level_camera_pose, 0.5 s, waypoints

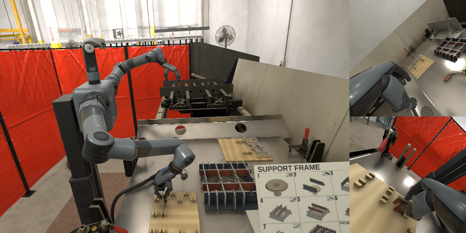R -83 634 715, 1 100 0, -100 1 4, 0, tips 22 41 122, 25 59 123, 6 44 74, -13 40 66. L -31 229 1383, 0 100 -1, -97 0 23, 45, tips 17 -16 123, 26 -78 125, 6 -77 125, -15 -78 121. Base. Camera 714, -2 34 94, 100 5 0
R479659429501600500400501504000t500500500i500500500m500500500r500500500 L492557596500600499403500523045t500500500i500500500m500500500r500500500 B500500500

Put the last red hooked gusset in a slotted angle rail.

R481636428501600500400501510000t501508497i500494498 Li500499500
